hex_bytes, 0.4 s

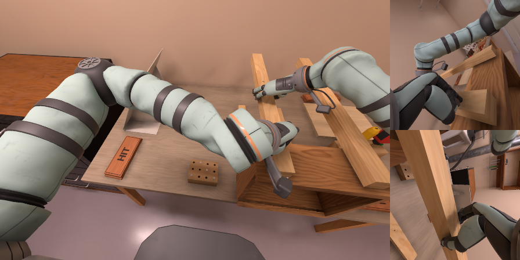R 228 331 403, 8 83 55, -99 1 12, 34, tips 14 15 105, 18 61 105, 4 61 105. L 196 314 195, 32 94 12, -74 33 -58, 0, tips 17 -37 68, 15 -38 104, 5 -37 63. Base. Head 8 44. Camera 1369, -1 78 63, 100 2 0

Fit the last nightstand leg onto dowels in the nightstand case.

806803817800800800AC87F964B88D80793286780A8A88377FF7F7800800800800FFF8008008007FB7ED804800800800800800800800800
